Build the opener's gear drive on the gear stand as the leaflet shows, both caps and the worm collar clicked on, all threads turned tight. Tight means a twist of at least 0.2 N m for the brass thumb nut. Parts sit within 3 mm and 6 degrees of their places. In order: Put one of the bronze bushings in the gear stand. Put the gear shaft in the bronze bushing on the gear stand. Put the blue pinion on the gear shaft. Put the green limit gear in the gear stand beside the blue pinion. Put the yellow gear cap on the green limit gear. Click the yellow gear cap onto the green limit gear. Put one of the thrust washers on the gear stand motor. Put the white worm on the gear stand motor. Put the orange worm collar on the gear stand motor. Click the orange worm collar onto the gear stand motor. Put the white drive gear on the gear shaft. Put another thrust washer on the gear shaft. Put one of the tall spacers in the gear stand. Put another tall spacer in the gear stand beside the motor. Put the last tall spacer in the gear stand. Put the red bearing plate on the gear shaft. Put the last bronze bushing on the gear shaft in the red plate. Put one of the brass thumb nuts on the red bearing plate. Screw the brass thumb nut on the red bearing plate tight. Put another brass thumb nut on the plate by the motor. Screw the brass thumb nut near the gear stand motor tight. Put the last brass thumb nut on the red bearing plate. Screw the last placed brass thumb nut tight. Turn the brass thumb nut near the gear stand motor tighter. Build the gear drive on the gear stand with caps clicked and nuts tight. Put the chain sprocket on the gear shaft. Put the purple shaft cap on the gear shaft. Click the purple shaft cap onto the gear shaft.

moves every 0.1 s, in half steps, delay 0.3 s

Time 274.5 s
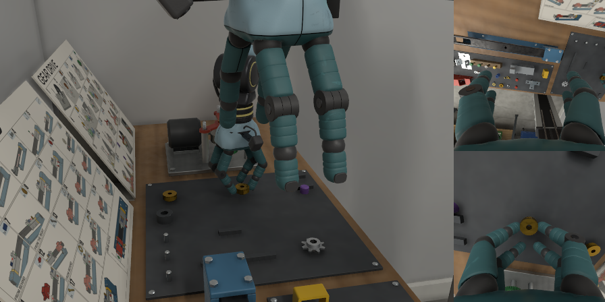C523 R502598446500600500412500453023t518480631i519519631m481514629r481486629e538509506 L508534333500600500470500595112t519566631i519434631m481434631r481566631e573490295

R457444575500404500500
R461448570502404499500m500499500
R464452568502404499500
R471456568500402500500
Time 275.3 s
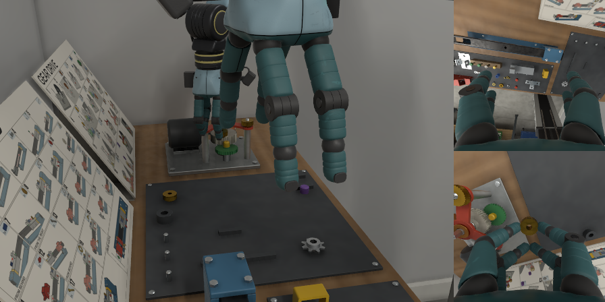C523 R489579469500600499498499400022t518481630i519519631m481508627r481493627e541492517 L508534334500600500470500595112t519566631i519434631m481434631r481566631e573490295

R500474582500404500500t500508498i500487496r500500501
R509478588502402499500
R515484594502402499500
R521488599501404502500i500488496m500501500
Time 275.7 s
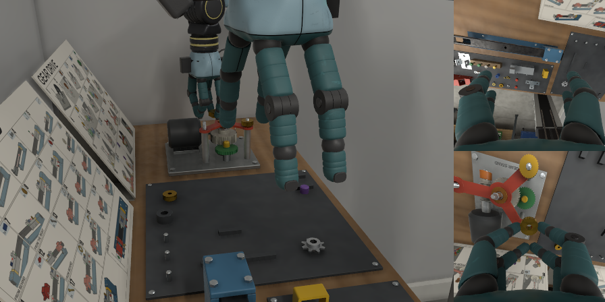C523 R487574482500600500552500415022t518481630i519519631m481507627r481493627e546485521 L508534334500600500470500595112t519566631i519434631m481434631r481566631e573490295

R522494601501408502500t500506498i500490497m500502501r500498500
R521506592501420502500t500505499i500491498m500504502r500497501
R518518577500432500500i500492498m500504502r500496501
R514528549502450499500t500504499i500492498
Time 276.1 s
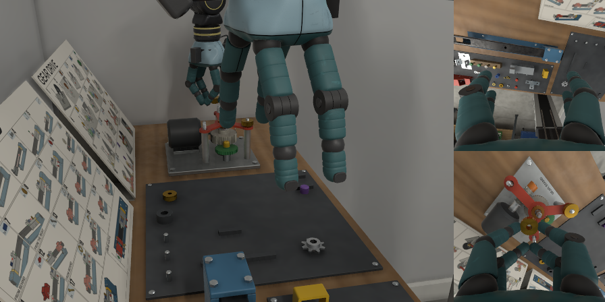C523 R489572498500600500589500455022t518481631i519519631m481508627r481492628e551478524 L508534334500600500470500595112t519566631i519434631m481434631r481566631e573490295

R510530522502468499500
R506522506501482502500i500493498m500502501r500498501
Rm500502500
R504502499501498502500r500499500
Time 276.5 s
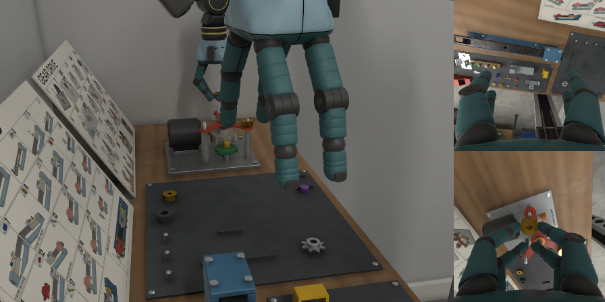C523 R491575510500600500600500491023t518480631i519519631m481511629r481489629e552476525 L508534334500600500470500595112t519566631i519434631m481434631r481566631e573490295

hold
hold
Rt500506498i500490497m500497499r500502499
Rt500507498i500489496m500496499r500504499
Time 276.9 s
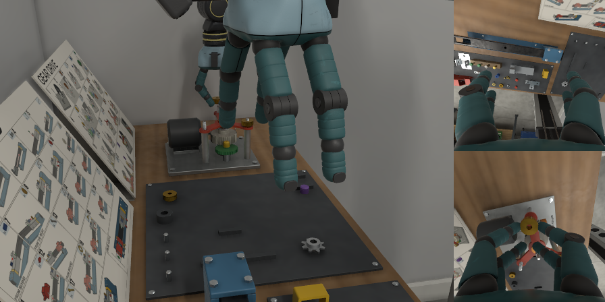C523 R492577511500600500600500496023t518480631i519520631m481513629r481488629e552477525 L508534334500600500470500595112t519566631i519434631m481434631r481566631e573490295

Rt500508498i500488496m500495499
R502498496r500503499
Rt500507498i500489496m500499499
Rt500505498i500491497m500502500r500498500
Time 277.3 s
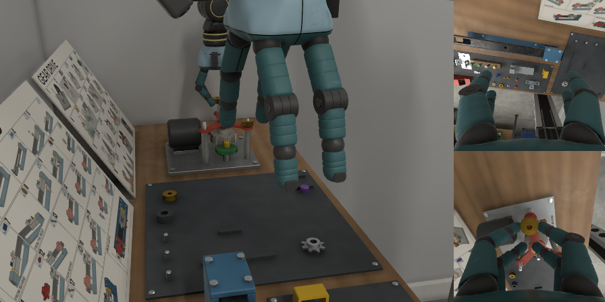C523 R492577511500600500600500496022t518481631i519519631m481510628r481490628e552477525 L508534334500600500470500595112t519566631i519434631m481434631r481566631e573490295

Rt500504499i500493498m500504501r500496501
Rt500503499i500494498m500505502r500495502
Rt500504499i500492498m500502501r500498501
Rt500506498i500490497m500499500r500502500
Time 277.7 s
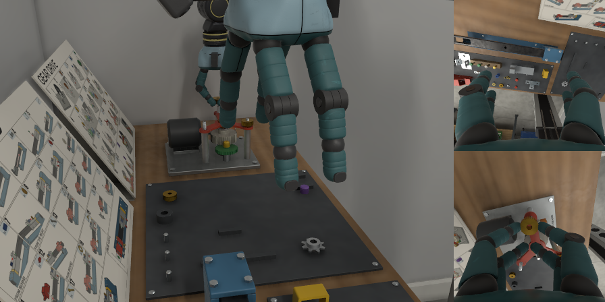C523 R492578510500600500600500496023t518481631i519519631m481510628r481490628e552477525 L508534334500600500470500595112t519566631i519434631m481434631r481566631e573490295

R504500499t500507498i500489497m500496499r500504499
R506506501
R506514501m500498499r500501499
R504518499t500505498i500491497m500501500r500499500
R503520498t500504499i500493498m500503501r500497501
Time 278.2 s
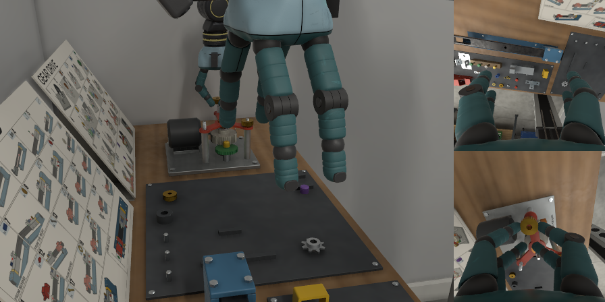C523 R492578510500600500600500496023t518481631i519519631m481511629r481490629e552477525 L508534334500600500470500595112t519566631i519434631m481434631r481566631e573490295

R503520498i500494498m500504501r500496501
R503516498t500505499i500492498m500502501r500498501
Rt500506499i500491497m500499500r500501500
R503502501t500506498i500489496m500497499r500503499
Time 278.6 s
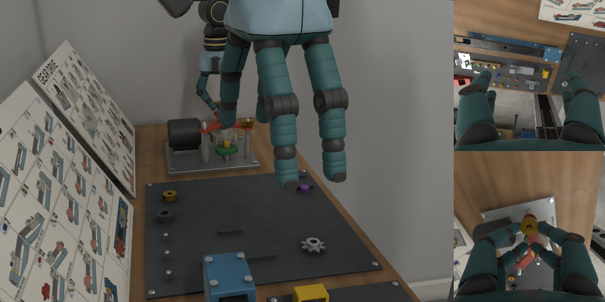C523 R492581510500600500600500496023t518480631i519519631m481511629r481489629e551479524 L508534334500600500470500595112t519566631i519434631m481434631r481566631e573490295

Ri500490497m500498499
Ri500491498r500500499
Rt500505499i500492498m500501500r500499500
R502500499500502500500t500506499i500490497m500501500r500499500
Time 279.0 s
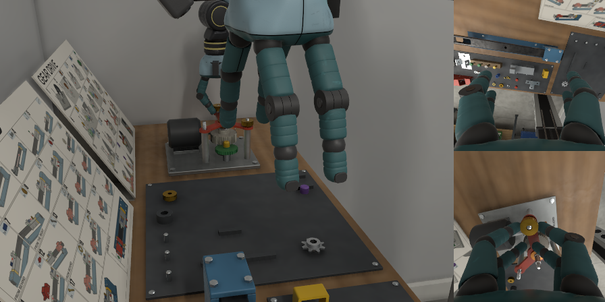C523 R492582510500600500600500496022t518481631i519519631m481510629r481490629e551480524 L508534333500600500470500595112t519566631i519434631m481434631r481566631e573490295

R500500500500522500500i500489497m500499500r500501500
R496502501498548501500t500507498i500489496
R491502504498584501500t500506498m500499500
R486502507498614501500t500505498i500491497m500501500r500499500
R486502512499634498500i500492498m500503501r500498501
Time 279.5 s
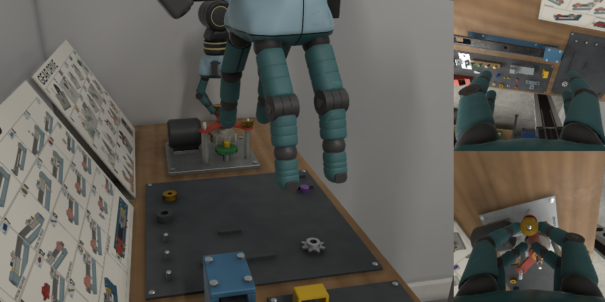C523 R492582510500600500599500485022t518481631i519519631m481510628r481490628e551480524 L508534334500600500470500595112t519566631i519434631m481434631r481566631e573490295

R487502513499640498500
R491502518500642500500t501507499i500489497m500499500r500501500
R493502519500644500500t501508498i500486496m500495498r500505498
R499502520500644500500t501509498m500494498
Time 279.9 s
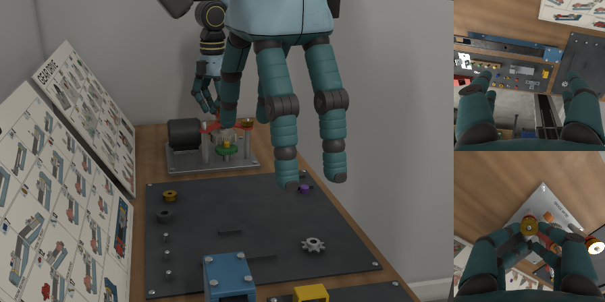C523 R489583512500600500566500425023t518481630i519519631m481512629r481489629e550482524 L508534334500600500470500595112t519566631i519434631m481434631r481566631e573490295

R505502521500644500500t500508498i500487496m500497499r500503499
R509502520500644500500t500506498i500490497m500501500r500499500
R512502518500644500500t500505499i500492498m500504502r500496502
R516502516500644500500t500504499i500494498m500506502r500494502
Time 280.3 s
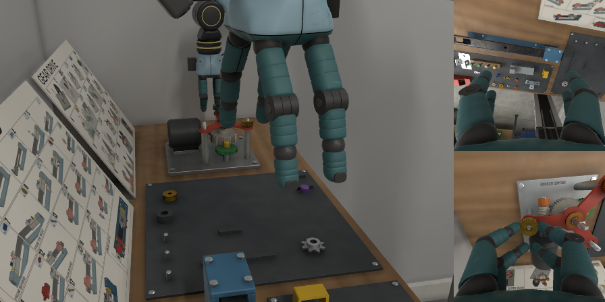C523 R488583516500600500490500401022t519481631i519519631m481508628r481493627e549482523 L508534334500600500470500595112t519566631i519434631m481434631r481566631e573490295

R519502514500644500500t500504499i500495499
R523502509500644500500m500504501r500496501
R523500506500644500500i500493498m500501500r500499500
R524500500500644500500t501506498i500491497m500497499r500503499
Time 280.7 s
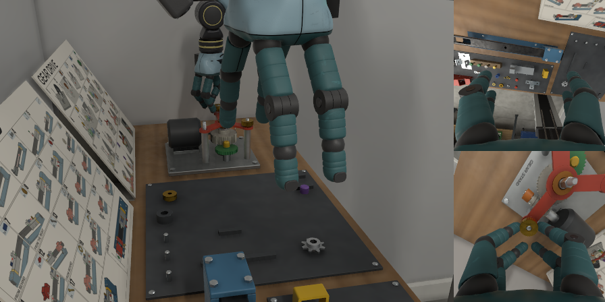C523 R490583519500600500420500440023t518480631i519519631m481512629r481488629e550481524 L508534334500600500470500595112t519566631i519434631m481434631r481566631e573490295

R524500496500644500500t501508498i500488496m500495498r500505498
R523500492500644500500m500494498r500506498
R523500487500644500500t500509497
R518500483500642500500t500508498m500498500r500502500
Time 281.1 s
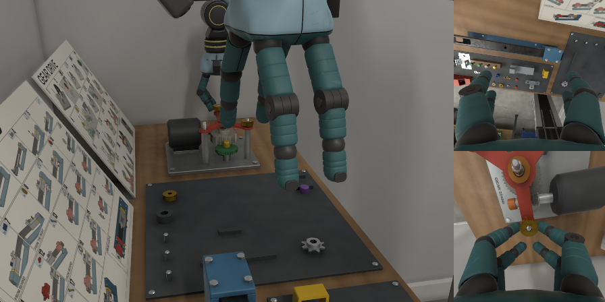C523 R493583520500600500402500519022t519480631i519519631m481511629r481489629e552478525 L508534334500600500470500595112t519566631i519434631m481434631r481566631e573490295

R515500480500642500500t500507498i500490497m500501500r500499500
R512500478500642500500t500506499i500492498m500503501r500497501
R507500478500642500500t500505498i500493498m500505501r500495501
R502500477500642500500t500504499i500494499r500495502
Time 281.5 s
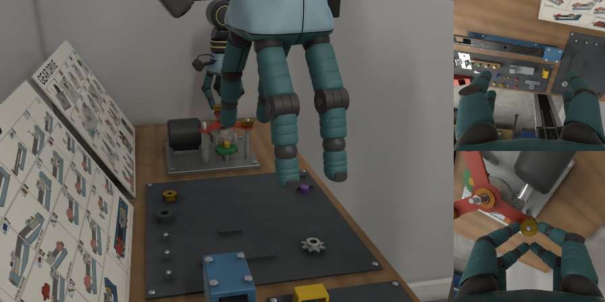C523 R496583518500600500447500585022t518481631i519519631m481508628r481492628e553476525 L508534334500600500470500595112t519566631i519434631m481434631r481566631e573490295

R499500477500642500500
R494500477500644500500t500506499i500492498m500499500r500501500
R492500481500636500500t500509497i500487495m500495498r500506497
R494500487500598500500
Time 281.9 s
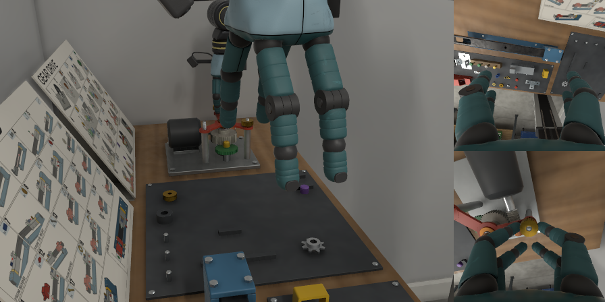C523 R497583514500600500527500596023t518480631i519520631m481512629r481488629e553476525 L508534334500600500470500595112t519566631i519434631m481434631r481566631e573490295

Rt501507498i500488496m500497499r500503499
Ri500490497m500500501r500499500
Rt500506498r500498501
Rt500506498m500502501
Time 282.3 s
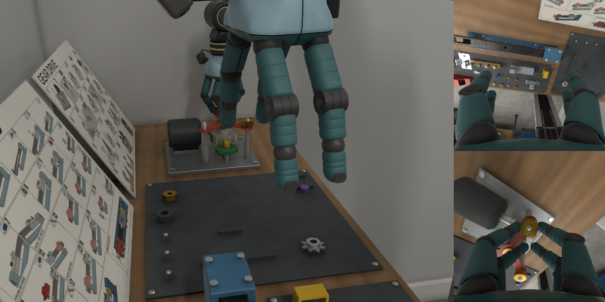C523 R495583512500600500577500563022t518481631i519519631m481508627r481492627e552478525 L508534334500600500470500595112t519566631i519434631m481434631r481566631e573490295

Ri500491497r500498501
R503500501498492501500t500503499i500496499m500501500r500499500
R504498502498478501500t501500500i500501500m500499500r500501500
R508498504500446500500t500498500i500502500m500501500r500499500
R511496509500408500500t500496500i500504500m500503500r500497500
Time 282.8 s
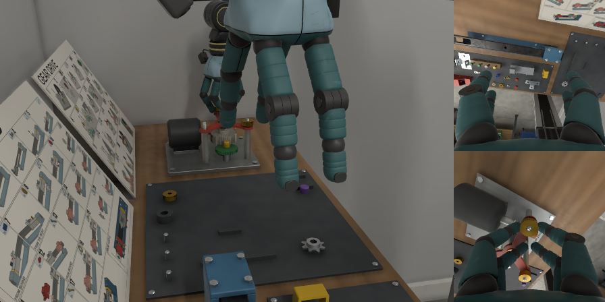C523 R495583512500600500578500562023t518481631i519519631m481510628r481490628e552478525 L508534334500600500470500595112t519566631i519434631m481434631r481566631e573490295

R513496515500378500500
R511496519500362500500t500498500m500503500r500497500
R507498522500356500500t500501500i500500499m500508501r500493501
R500498522501354502500t500501500i500499500m500509502r500492502
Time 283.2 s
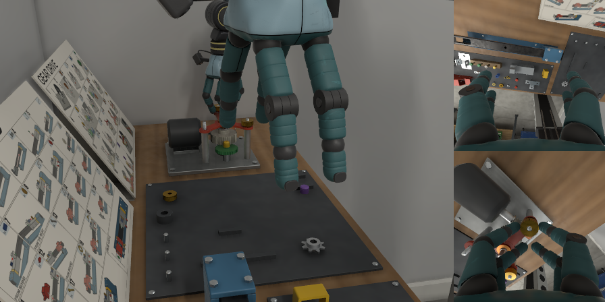C523 R496583513500600500544500590030t519477631i519523631m481512628r481488628e553476525 L508534334500600500470500595112t519566631i519434631m481434631r481566631e573490295

R495498521501354502500m500508502r500492502
R492498520501354502500r500494502
R487498516500352500500t500499500m500503501
R485498513500352500500r500497501
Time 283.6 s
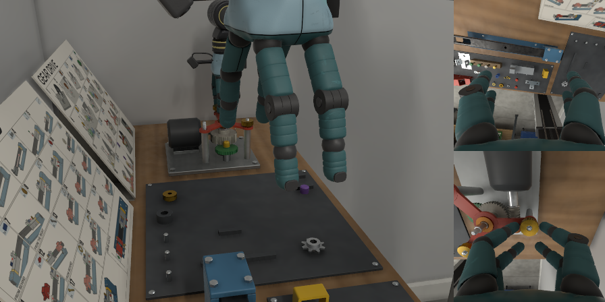C523 R497583517500600500462500593029t519478631i519523631m481520630r481481629e553476525 L508534334500600500470500595112t519566631i519434631m481434631r481566631e573490295

R481498508500352500500
R481498503500354500500i500501500
R480498499500354500500m500501500
R479498495501354502500
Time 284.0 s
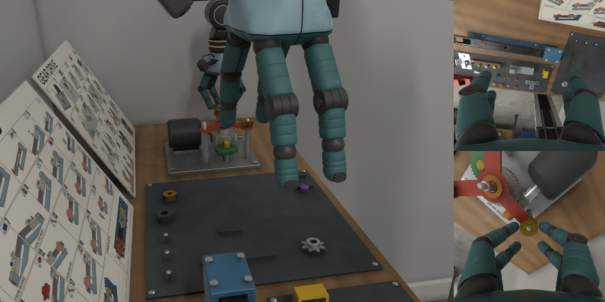C523 R494583520500600500405500532030t519477631i519523631m481522631r481478631e552478525 L508534334500600500470500595112t519566631i519434631m481434631r481566631e573490295

R482498491501352502500
R483498485501352502500
R488498482500354500500
R493498478500354500500
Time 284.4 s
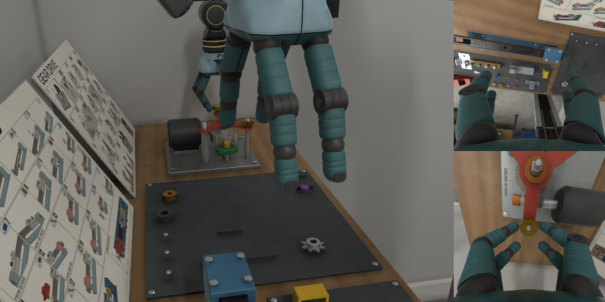C523 R489583519500600500419500441031t519477631i519523631m481523631r481477631e551480524 L508534334500600500470500595112t519566631i519434631m481434631r481566631e573490295

R496498476500354500500
R500498476501354502500
R506498477501354502500
R512498478501352502500
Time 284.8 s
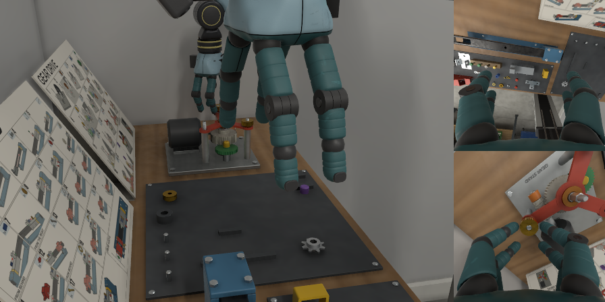C523 R488583516500600500480500402031t519477631i519523631m481523631r481477631e550483523 L508534334500600500470500595112t519566631i519434631m481434631r481566631e573490295

R515498480500352500500
R518498480500354500500
R522498485500354500500
R524498489500354500500
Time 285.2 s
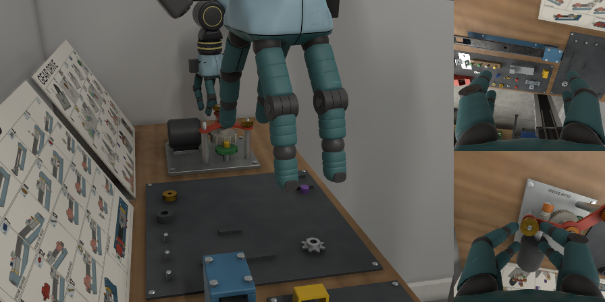C523 R489583512500600500569500428031t519477631i519523631m481523631r481477631e550482524 L508534334500600500470500595112t519566631i519434631m481434631r481566631e573490295

R523498494500378500500
R515498497500424500500
hold
hold
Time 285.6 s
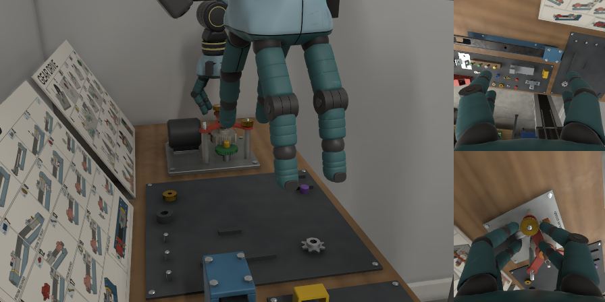C523 R492583511500600500600500491031t519477631i519523631m481523631r481477631e551480524 L508534334500600500470500595112t519566631i519434631m481434631r481566631e573490295

hold
hold
R502498499500502500500t500504500i500495500m500495500r500504500
R502498499500504500500
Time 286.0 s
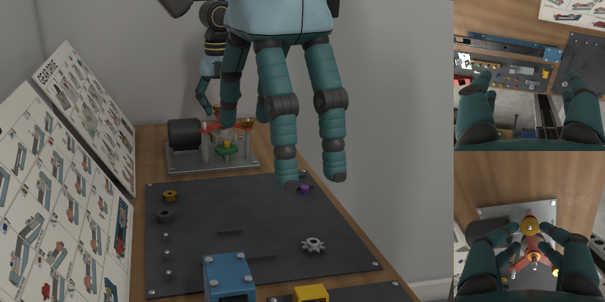C523 R493583510500600500600500506031t519477631i519523631m481523631r481477631e551480524 L508534334500600500470500595112t519566631i519434631m481434631r481566631e573490295

R502498499500512500500t500504500r500505500
R499498498500520500500t500500499i500498499m500498499r500502499
R496498498500540500500t500504498i500492497m500494497r500507497
R493498500500564500500t500508497i500486495m500488495r500512495
R488498503501594502500t500509497i500484494m500487495r500513495
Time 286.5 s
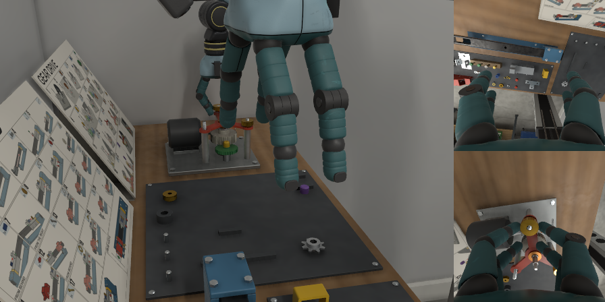C523 R492583510500600500600500500025t519480631i519521631m481519631r481481631e551480524 L508534334500600500470500595112t519566631i519434631m481434631r481566631e573490295

R485498506501618502500t500510498
R485498510500632500500t500510497i500484494m500494498r500506498
R486498515500640500500r500503500
R490498517500642500500
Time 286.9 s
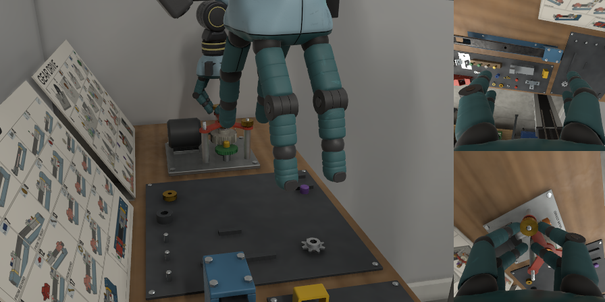C523 R490583511500600500589500454022t519481630i519519630m481507626r481493626e550481524 L508534334500600500470500595112t519566631i519434631m481434631r481566631e573490295

R493498519500642500500
R499498520500642500500
R502498521500642500500
R506498520500642500500
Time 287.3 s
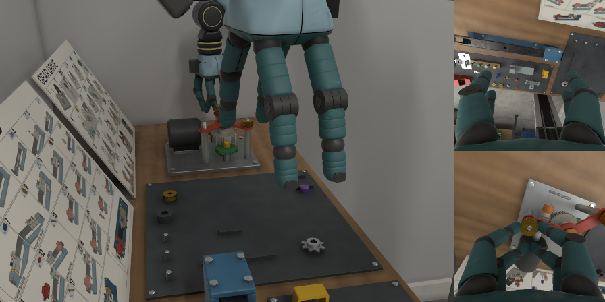C523 R488583514500600500528500404022t519481630i519519630m481507626r481493627e550483523 L508534334500600500470500595112t519566631i519434631m481434631r481566631e573490295

R512498518500642500500
R516498516500642500500
R519498514500642500500
R521498510500640500500
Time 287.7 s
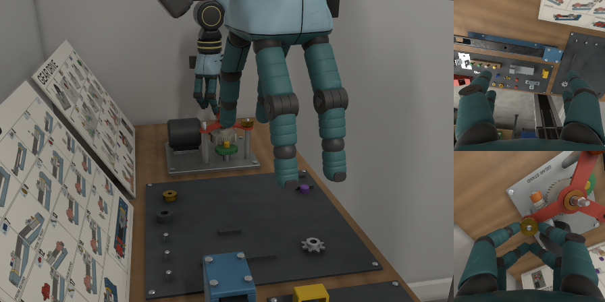C523 R488583518500600500448500414022t519481630i519519630m481507626r481493627e550482524 L508534334500600500470500595112t519566631i519434631m481434631r481566631e573490295

R523498506500642500500
R524498500500642500500
R525498498500642500500
R523498492499642498500
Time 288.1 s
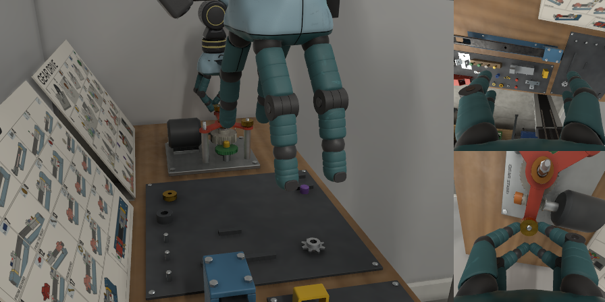C523 R491583520500600500402500479022t518481630i519519630m481507626r481493627e551479524 L508534334500600500470500595112t519566631i519434631m481434631r481566631e573490295

R523498487499642498500
R520498484500642500500
R515498480500642500500
R512498478500642500500
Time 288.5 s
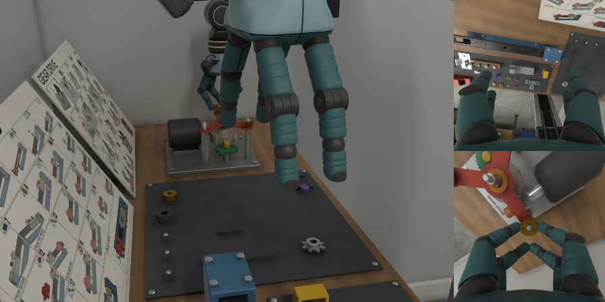C523 R495583519500600500418500558022t518481630i519519630m481507626r481493627e552477525 L508534334500600500470500595112t519566631i519434631m481434631r481566631e573490295

R508498476500642500500
R503498476500642500500
R499498477500642500500
R494498477500642500500
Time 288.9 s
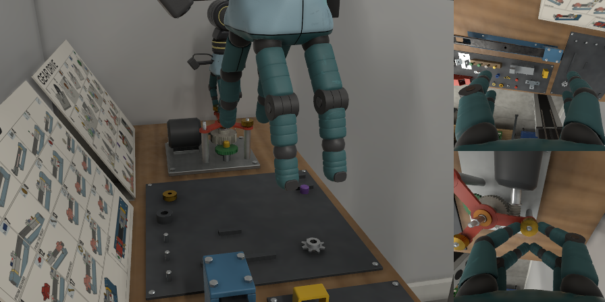C523 R497583516500600500487500599022t518481630i519519630m481507626r481493627e552475525 L508534334500600500470500595112t519566631i519434631m481434631r481566631e573490295

R491498480500634500500
R493498486500596500500
R497498492498552501500
hold
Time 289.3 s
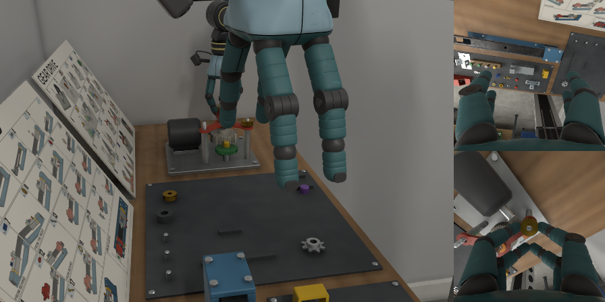C523 R496583512500600500563500578022t518481630i519519630m481507626r481493627e552477525 L508534334500600500470500595112t519566631i519434631m481434631r481566631e573490295

hold
hold
hold
R504498499500484500500t500505499i500492498m500499500r500501500
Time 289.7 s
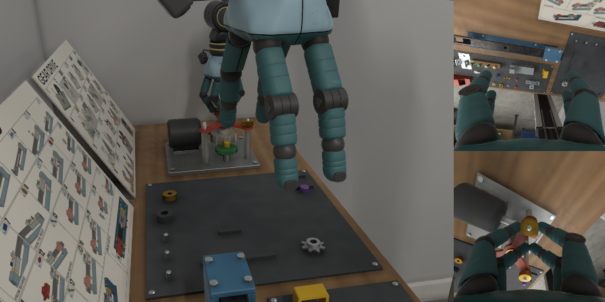C523 R495583511500600499579500561022t518481630i519519630m481507626r481493627e552477525 L508534334500600500470500595112t519566631i519434631m481434631r481566631e573490295

R507498503500464500500t499500500i500501500m500501500r500501500
R510498508500426500500t500498500i500502500m500502500r500498500
R512498514501392502500t500497500i500503500m500503500r500497500
R511498519501368502500
R509498520501358502500
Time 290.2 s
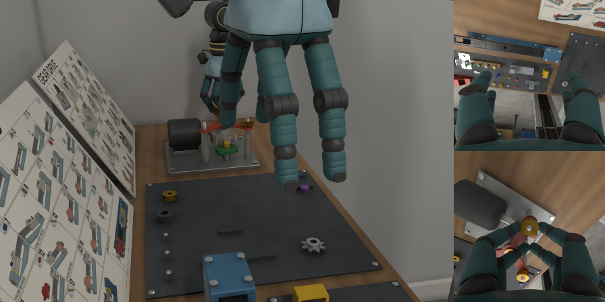C523 R496583512500600499571500571024t518480630i519521631m481508627r481493627e552477525 L508534334500600500470500595112t519566631i519434631m481434631r481566631e573490295

R503498522500354500500i500499500m500508502r500491502
R497498521500354500500i500499500m500510503r500489503
R493498519500354500500t500500501i500500501m500511504r500489503
R490498517501354502500t500499501i500501500r500492502
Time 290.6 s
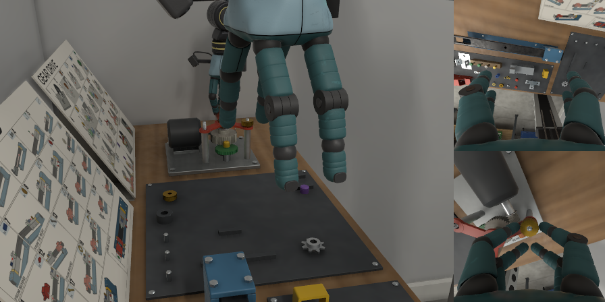C523 R497583515500600500504500600029t518478630i519523631m481510627r481490627e552475525 L508534334500600500470500595112t519566631i519434631m481434631r481566631e573490295

R486498515501352502500
R483498511501352502500m500503501
R480498506500352500500
R479498502500354500500
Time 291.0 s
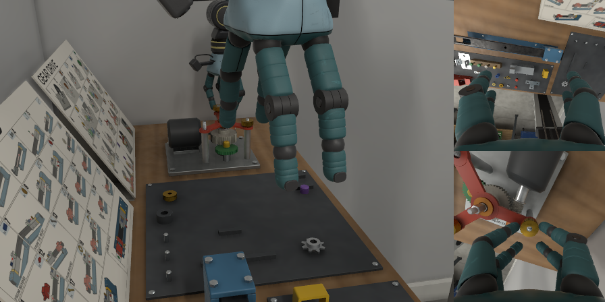C523 R495583518500600500428500569029t518477631i519523631m481521631r481479630e552476525 L508534334500600500470500595112t519566631i519434631m481434631r481566631e573490295

R481498496500354500500
R483498492501354502500
R483498490501354502500
R486498483501354502500
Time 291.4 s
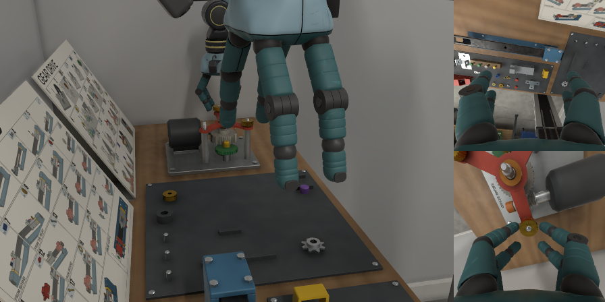C523 R492583520500600500400500491030t518477631i519523631m481523631r481478631e551480524 L508534334500600500470500595112t519566631i519434631m481434631r481566631e573490295

R489496481500354500500
R493498478500352500500
R499498477500352500500
R503498476501354502500
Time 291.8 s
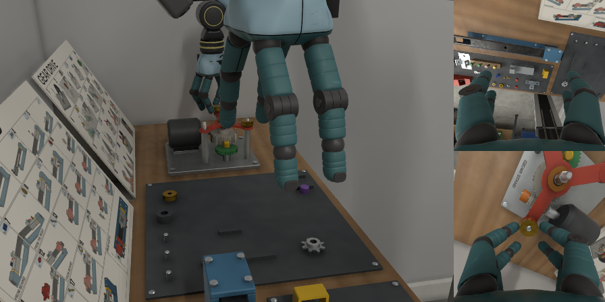C523 R489583518500600500441500419030t518477631i519523631m481523631r481478631e550482524 L508534334500600500470500595112t519566631i519434631m481434631r481566631e573490295

R508498476501354502500
R513498477500354500500
R517498482500354500500
R520498484500354500500
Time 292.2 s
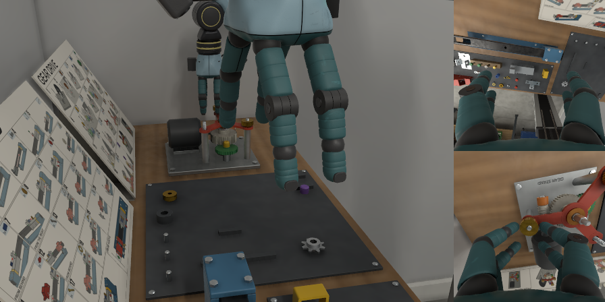C523 R488583514500600500522500403030t518477631i519523631m481523631r481478631e550483523 L508534334500600500470500595112t519566631i519434631m481434631r481566631e573490295

R523498487500354500500
R523498492500362500500
R518498495500400500500
hold
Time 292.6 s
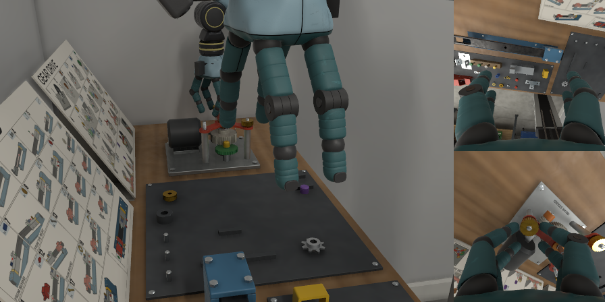C523 R490583511500600500588500452030t518477631i519523631m481523631r481478631e550481524 L508534334500600500470500595112t519566631i519434631m481434631r481566631e573490295

hold
R504498499498494501500
hold
hold
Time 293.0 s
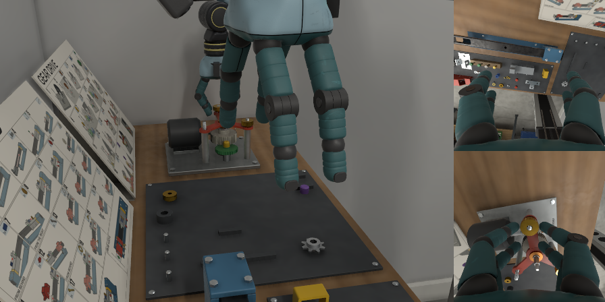C523 R492583510500600500600500504030t518477631i519523631m481523631r481478631e551480524 L508534334500600500470500595112t519566631i519434631m481434631r481566631e573490295

hold
R502498499500502500500t500505500i500496500m500495500r500504501
R502498499500506500500
R501498497500512500500i500496500
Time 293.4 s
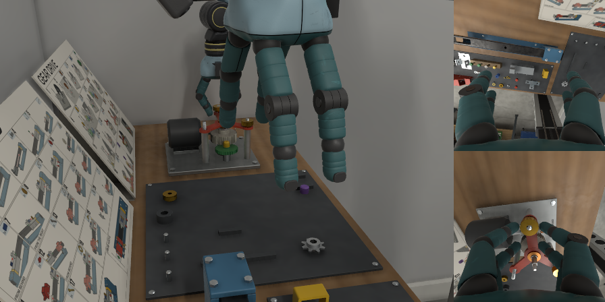C523 R493583510500600499600500505030t518477631i519523631m481523631r481478631e551479524 L508534334500600500470500595112t519566631i519434631m481434631r481566631e573490295

R499498498500520500500t500502499i500496499m500496499r500503499
R497498499500540500500t500506498i500490497m500491497r500508497
R493498500500564500500t500509496i500486495m500487495r500513495
R488498503500594500500t500510496i500486495
